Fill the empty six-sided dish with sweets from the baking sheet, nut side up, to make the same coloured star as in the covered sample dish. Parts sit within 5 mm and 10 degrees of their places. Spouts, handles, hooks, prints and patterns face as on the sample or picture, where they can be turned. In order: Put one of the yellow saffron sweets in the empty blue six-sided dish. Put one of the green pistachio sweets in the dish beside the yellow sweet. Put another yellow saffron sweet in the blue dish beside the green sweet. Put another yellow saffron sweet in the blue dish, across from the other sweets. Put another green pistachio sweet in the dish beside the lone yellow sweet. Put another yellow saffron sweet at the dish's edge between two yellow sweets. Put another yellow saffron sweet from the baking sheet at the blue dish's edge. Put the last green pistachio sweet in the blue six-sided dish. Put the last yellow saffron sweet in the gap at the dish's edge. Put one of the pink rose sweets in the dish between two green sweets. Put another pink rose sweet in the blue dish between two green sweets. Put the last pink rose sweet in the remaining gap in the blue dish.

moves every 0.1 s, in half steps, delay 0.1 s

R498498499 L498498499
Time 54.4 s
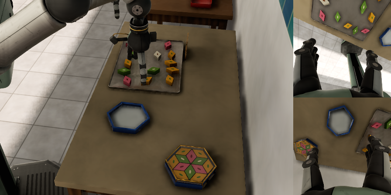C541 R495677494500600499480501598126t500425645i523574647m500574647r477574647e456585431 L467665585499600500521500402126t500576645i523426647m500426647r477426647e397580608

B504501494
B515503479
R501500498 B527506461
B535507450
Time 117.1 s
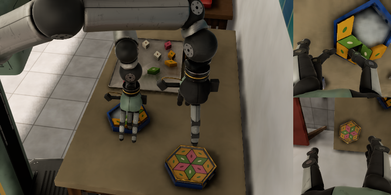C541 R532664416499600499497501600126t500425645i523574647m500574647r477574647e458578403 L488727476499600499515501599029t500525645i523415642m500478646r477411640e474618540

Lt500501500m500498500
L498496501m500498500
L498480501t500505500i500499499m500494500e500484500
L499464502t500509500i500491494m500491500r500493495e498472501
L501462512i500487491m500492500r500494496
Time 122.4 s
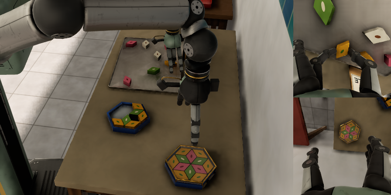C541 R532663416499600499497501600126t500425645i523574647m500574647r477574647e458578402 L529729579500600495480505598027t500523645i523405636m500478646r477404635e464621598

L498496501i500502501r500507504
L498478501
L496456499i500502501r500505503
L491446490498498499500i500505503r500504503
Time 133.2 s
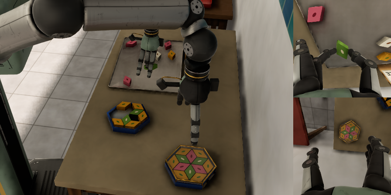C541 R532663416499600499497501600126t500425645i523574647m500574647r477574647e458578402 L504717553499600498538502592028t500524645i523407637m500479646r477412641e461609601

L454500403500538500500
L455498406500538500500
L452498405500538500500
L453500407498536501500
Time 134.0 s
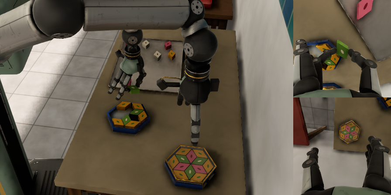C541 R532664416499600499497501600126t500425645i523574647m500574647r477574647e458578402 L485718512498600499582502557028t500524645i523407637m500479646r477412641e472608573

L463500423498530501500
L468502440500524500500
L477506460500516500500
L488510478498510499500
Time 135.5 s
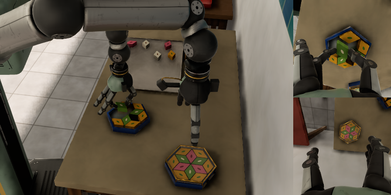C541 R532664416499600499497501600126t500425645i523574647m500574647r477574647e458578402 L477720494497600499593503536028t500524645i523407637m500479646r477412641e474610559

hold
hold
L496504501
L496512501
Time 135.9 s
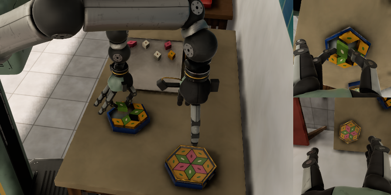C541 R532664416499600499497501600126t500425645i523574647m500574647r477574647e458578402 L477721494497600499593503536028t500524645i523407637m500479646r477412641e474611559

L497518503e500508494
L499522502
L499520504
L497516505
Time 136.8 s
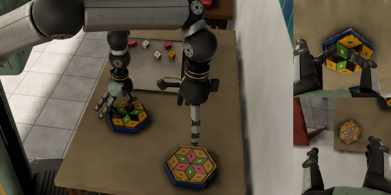C541 R532664416499600499497501600126t500425645i523574647m500574647r477574647e458578403 L477727495497600499593503536028t500524645i523407637m500479646r477412641e475614558

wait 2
L498500501t500497499m500504499r500498499
L498502501t500499500m500501500r500499500
Lt500501500m500499500
hold
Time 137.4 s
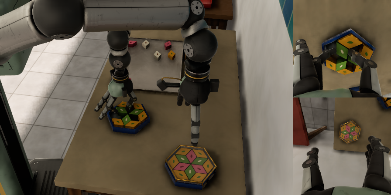C541 R532664416499600499497501600126t500425645i523574647m500574647r477574647e458579403 L477727495497600499593503536030t500525645i523407637m500477647r477412641e475614557

Lt500502500m500499500
L497496503t500502500m500499500
L497480503t500506500i500499500m500495500
L499464504t500508500i500495496m500492500r500493495
L505460511t500508500m500491500r500491493
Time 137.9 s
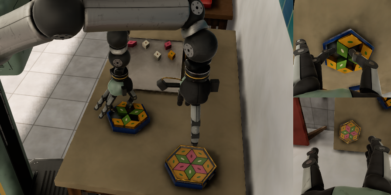C541 R532664416499600499497500600126t500425645i523574647m500574647r477574647e458579403 L477724495498600499593503536039t500529645i523407637m500473647r477412641e474612559

L510468522500504500500r500492495
L520480546500510500500i500496497r500489491
L532488566500514500500i500496497
L543494584500518500500i500496497r500492494e489480561
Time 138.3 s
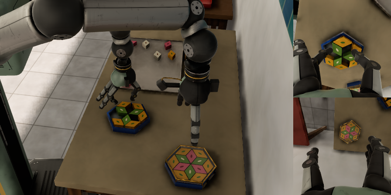C541 R532664416499600500497500600126t500425645i523574647m500574647r477574647e458579403 L481719504498600499595503530049t500534645i523403634m500467647r477402633e473608567

L547498593500522500500i500496496r500495496
L548498597500522500500i500496496
L550498596500522500500
L550498596500520500500
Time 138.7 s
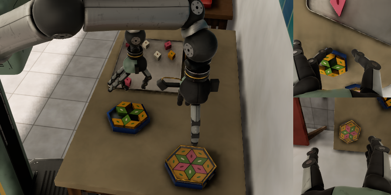C541 R532664416499600499497501600126t500425645i523574647m500574647r477574647e458578402 L492719524497600499599503514050t500535645i523399630m500467647r477398629e469604581

L548498597499520498500
L551498598499522498500e479506555
L548498595502522499500e482522550
L548500597502522499500e483526546
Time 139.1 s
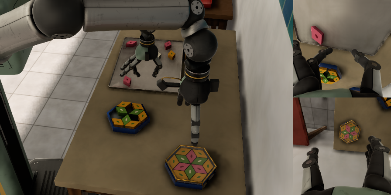C541 R532664416499600499497501600126t500425645i523574647m500574647r477574647e458578402 L503719545497600500600503498050t500535645i523398629m500467647r477397629e464606594

L548498595500522500500e484530541
L548498595500522500500e487522530
L548498595502522499500e491522521
L549496593501522498500e497522511
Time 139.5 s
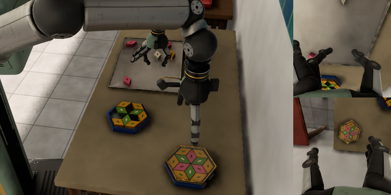C541 R532664416499600499497501600126t500425645i523574647m500574647r477574647e458578402 L514719566497600500598503481050t500535645i523398629m500467647r477397629e461610602

L549498593499520498500e500522506
L550498596499522498500e505522497
L548500595502522499500e511520487
L539500579502518499500e515524479
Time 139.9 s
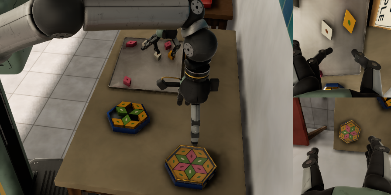C541 R532663416499600499497501600126t500425645i523574647m500574647r477574647e458578402 L525719587497600500594502466050t500535645i523398629m500467647r477397629e461614602

L530502560500514500500e517526477
L518508539499510498500e512522482
L510514524501506498500
L503514510
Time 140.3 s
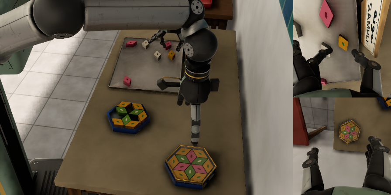C541 R532664416499600499497501600126t500425645i523574647m500574647r477574647e458578402 L530721597498600500591502459050t500535645i523398629m500467647r477397629e463618600

L501510502
L498508499
hold
hold
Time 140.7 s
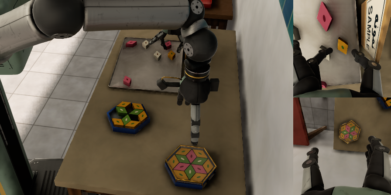C541 R532663416499600499497501600126t500425645i523574647m500574647r477574647e458578402 L531723597498600500591502459050t500535645i523398629m500467647r477397629e463620599

hold
hold
hold
L495498497
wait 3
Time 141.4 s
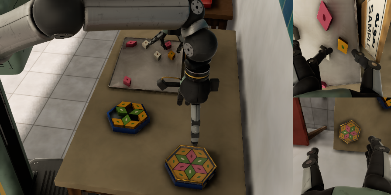C541 R532663416499600499497501600126t500425645i523574647m500574647r477574647e458578402 L531723597498600500591502459050t500535645i523398629m500467647r477397629e463619599

L498512501500504500500t500496500m500504500
L498526501t500493500m500507500
L498528499500504500500t500490500m500510500
L498518499500502500500t500488500m500512500
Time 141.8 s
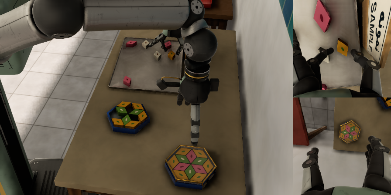C541 R532663416499600499497501600126t500425645i523574647m500574647r477574647e458578402 L531728597498600500590502456039t500530645i523398629m500473647r477397629e464622598

L498510501m500508500e507522488
L498502501t500495499i500501502m500506498r500501501e502520491
Lt500496498i500505504m500508497r500504504
Lt500494498i500506505m500510497r500507506
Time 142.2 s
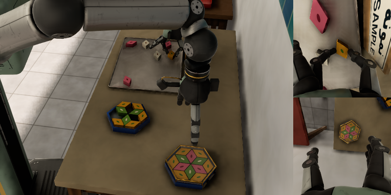C541 R532663416499600499497501600126t500425645i523574647m500574647r477574647e458578402 L531729597498600500590502456028t500524645i523398629m500478647r477398630e464625598

Li500507506r500507506
Li500503502m500509498r500506504
hold
Li500501500r500503502
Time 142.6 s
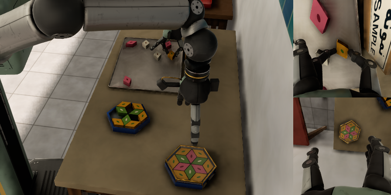C541 R532663416499600499497501600126t500425645i523574647m500574647r477574647e458578402 L531729597498600500590502456027t500524645i523407637m500479647r477407637e464625598

L496496499i500504502r500506504
L496476499i500506504r500507504
L496456499i500507504r500505503
L491448490r500504502
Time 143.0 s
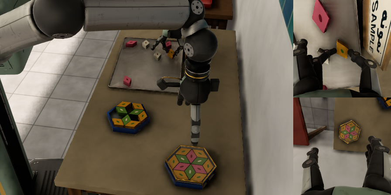C541 R532664416499600499497501600126t500425645i523574647m500574647r477574647e458578402 L531725597498600500590502456027t500524645i523412640m500478647r477413640e463622599

L484452477500502500500
L472466458
L463480437500504500500
L451490422500506500500
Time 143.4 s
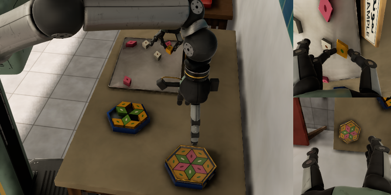C541 R532663416499600499497501600126t500425645i523574647m500574647r477574647e458578402 L526717588498600501589502455027t500524645i523415641m500478647r477415641e460616604

L447496415500506500500
L446500413501504502500
L445500409501506502500
L444500405498506501500
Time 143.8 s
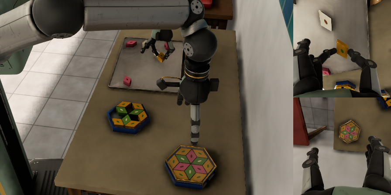C541 R532663416499600499497501600126t500425645i523574647m500574647r477574647e458578402 L515717569498600501587502451027t500524645i523415641m500478647r477415641e459616605

L443498409498506501500e510498485
L443498409500506500500e518498473
L446498411500506500500e520502468
L445500409498506501500e524492457
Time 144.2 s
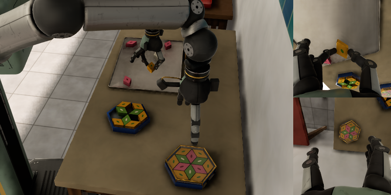C541 R532663416499600499497501600126t500425645i523574647m500574647r477574647e458578402 L503717549498600501585502447027t500524645i523415641m500478647r477415641e462616601

L445498409498506501500e525484452
L446498411501506502500e528492443
L446498411500506500500e526500443
L443500409500506500500
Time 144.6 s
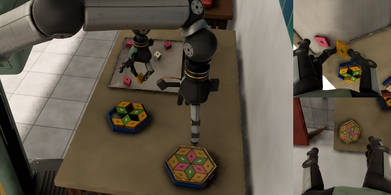C541 R532663416499600499497501600126t500425645i523574647m500574647r477574647e458578402 L492717530498600501583502444027t500524645i523415641m500478647r477415641e467613590

L446500411498506501500
L445498409498506501500
L446498413500504500500e520486420
L444498411500506500500e517480409
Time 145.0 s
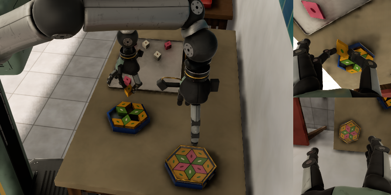C541 R532664416499600499497501600126t500425645i523574647m500574647r477574647e458578403 L480717510498600501580502440027t500524645i523415641m500478647r477415641e472613575

L447498415500506500500
L454500425498504501500
L464504443498504501500
L476506465
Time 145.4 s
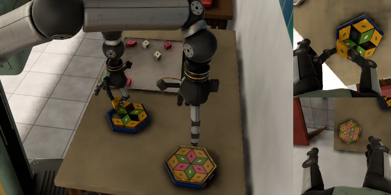C541 R532664416499600500497500600126t500425645i523574647m500574647r477574647e458578403 L471717494498600501578502437027t500524645i523415641m500478647r477415641e474614559

L484510479
L492510492
L496508499
hold
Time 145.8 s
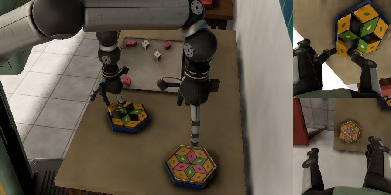C541 R532664416499600499497501600126t500425645i523574647m500574647r477574647e458578403 L469720491498600501578502437027t500524645i523415641m500478647r477415641e475616556

L499502502
hold
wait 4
L499498504
hold
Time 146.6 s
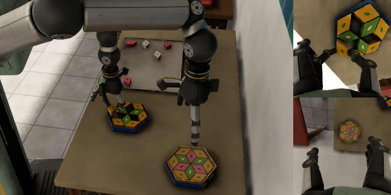C541 R532664416499600499497501600126t500425645i523574647m500574647r477574647e458578403 L469720491498600501578502437027t500524645i523415641m500478647r477415641e475616556

hold
hold
L498502501
L498506501502502499500
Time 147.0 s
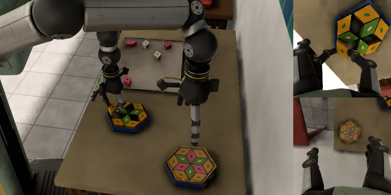C541 R532664416499600499497501600126t500425645i523574647m500574647r477574647e458578403 L469720491498600501578502437027t500524645i523415641m500478647r477415641e475616556

L499510502
L499510502500500500500
L499510502
L501508504
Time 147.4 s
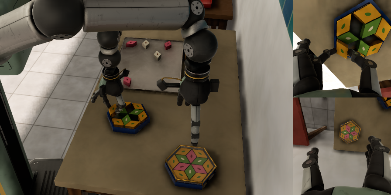C541 R532664416499600499497500600126t500425645i523574647m500574647r477574647e458578403 L469723491498600501577503437027t500524645i523415641m500478647r477415641e475617555

L501508504
L499510502
L497510503
L497510503
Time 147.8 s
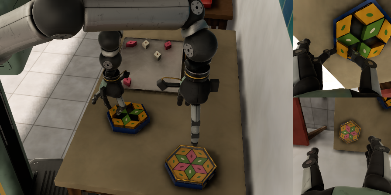C541 R532664416499600499497501600126t500425645i523574647m500574647r477574647e458578403 L469725491498600501577503437027t500524645i523415641m500478647r477415641e475619555

L497506505
L497504505
hold
L497500503
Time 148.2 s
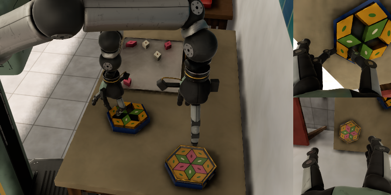C541 R532664416499600499497501600126t500425645i523574647m500574647r477574647e458578403 L469727492498600501577502437027t500524645i523415641m500479647r477415641e475620556

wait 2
L499500502t500496499m500507498
L499502502t500499500m500502500
Lt500501500m500499500
hold
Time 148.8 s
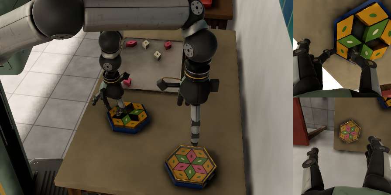C541 R532664416499600499497501600126t500425645i523574647m500574647r477574647e458578403 L469727492498600501577503437028t500524645i523415641m500478647r477415641e475620556

Lt500501500m500499500
L497496503m500498500
L497480503t500503499m500496500
L499464502t500507499i500494497m500492500r500494497
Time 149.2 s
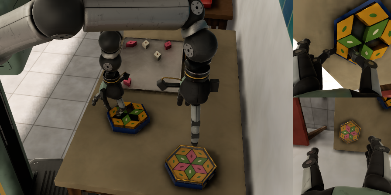C541 R532664416499600499497500600126t500425645i523574647m500574647r477574647e458578403 L469726492498600501577503437031t500526645i523415641m500477647r477415641e475619556

L499462511t500510500i500489493m500490500r500489493
L501470527t500507500i500487491m500493500r500488492
L502480553i500489492r500490492
L506486577500498500500i500492494r500493494e492480570
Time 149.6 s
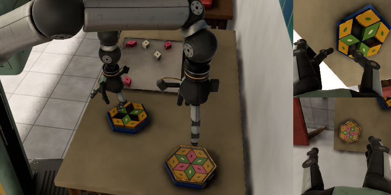C541 R532664416499600500497500600126t500425645i523574647m500574647r477574647e458578403 L469719496498600501577502437048t500534645i523405635m500468647r477404635e474615563

L509494597i500495496r500495496
L508498610
L509498611500498500500i500499499
L509498611
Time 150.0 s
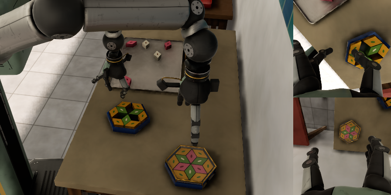C541 R532664416499600499497501600126t500425645i523574647m500574647r477574647e458578403 L471718517498600501578502437049t500534645i523399630m500467647r477398629e469612584

L509500611
L509500613i500498498e450490594
L509498613500498500500r500500499
L509498611
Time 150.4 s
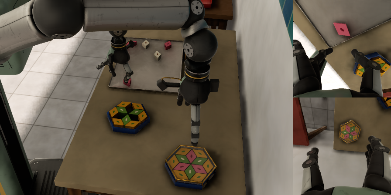C541 R532663416499600499497501600126t500425645i523574647m500574647r477574647e458578402 L474718541498600501578502438049t500534645i523399631m500467647r477398630e458610606

L508498610502498499500r500499499
L508498610502498499500r500496496
L510498609r500496496e435500560
L509500611500498500500e435500552
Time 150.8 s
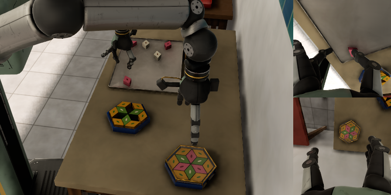C541 R532663416499600499497501600126t500425645i523574647m500574647r477574647e458578402 L476718565498600501579502439049t500534645i523399631m500467647r477400631e443611622

L509500611r500496497
L508498608e437518543
L508496610502498499500r500497497e440524539
L508498610r500499499
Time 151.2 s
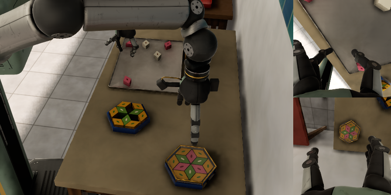C541 R532663416499600499497501600126t500425645i523574647m500574647r477574647e458578403 L478718589498600500580502440049t500534645i523399631m500467647r477397629e428614633

L509498611502498499500
L509498605
L507500591
L506504571502498499500
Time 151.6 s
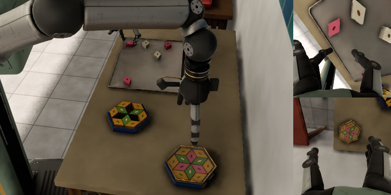C541 R532663416499600499497501600126t500425645i523574647m500574647r477574647e458578403 L480718613498600500581502441049t500534645i523399631m500467647r477397629e418616637

L502510545
L501514527
L501514512
L499510502
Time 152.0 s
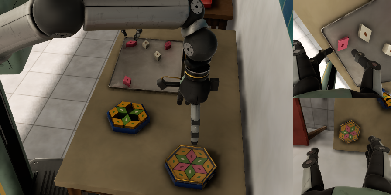C541 R532663416499600499497501600126t500425645i523574647m500574647r477574647e458578403 L481721622498600501581502442049t500534645i523399631m500467647r477397629e418618637

L497506497
L497502497
L499500498
hold
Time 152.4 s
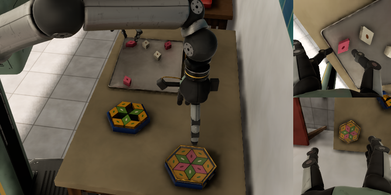C541 R532663416499600499497501600126t500425645i523574647m500574647r477574647e458578403 L481723622498600501581502442049t500534645i523399631m500467647r477397629e418618637

hold
hold
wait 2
L497496495
hold
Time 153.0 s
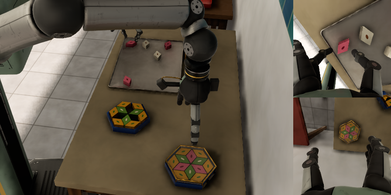C541 R532663416499600499497501600126t500425645i523574647m500574647r477574647e458578403 L481723622498600501581502442049t500534645i523399631m500467647r477397629e418618637

hold
hold
L499512498500504500500t500497500i500498498m500504500
L499526498500506500500t500493500m500507500
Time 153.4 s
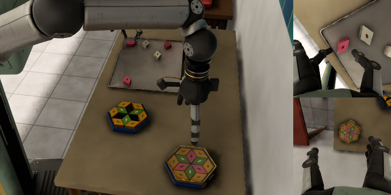C541 R532663416499600499497501600126t500425645i523574647m500574647r477574647e458578403 L481724622498600501580502441049t500534645i523399631m500468647r477397629e418618637

L499528498t500490500m500510500e514514496
L498518501t500488500i500498498m500512500e508514498
L498510499t500488500m500511500e506510498
L498502499t500497499i500499499m500505498r500502502
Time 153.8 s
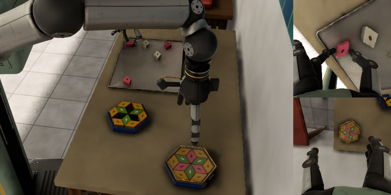C541 R532663416499600499497501600126t500425645i523574647m500574647r477574647e458578402 L481729622498600501580502439028t500524645i523400631m500478647r477397629e420621637

Lt500497499i500501501m500508497r500506505
Li500504503
Lt500494499i500505504m500510498r500506505
Li500505504m500509498r500506505
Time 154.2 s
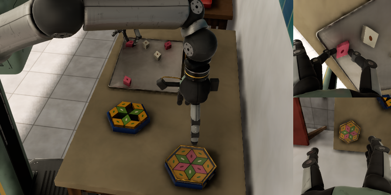C541 R532663416499600499497501600126t500425645i523574647m500574647r477574647e458578403 L481729622498600501580502439028t500524645i523403634m500479646r477402633e419621637

Li500506504r500506505
hold
L498496499t500494498i500502502r500502501
L498478499i500504502
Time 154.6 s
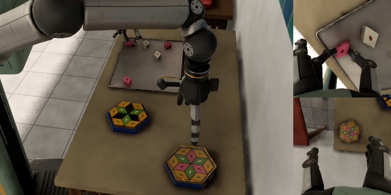C541 R532663416499600499497501600126t500425645i523574647m500574647r477574647e458578403 L481728622498600501580502439027t500524645i523409638m500479647r477408638e419621637

L499456496
L496448486
L497452474i500504502
L496468452
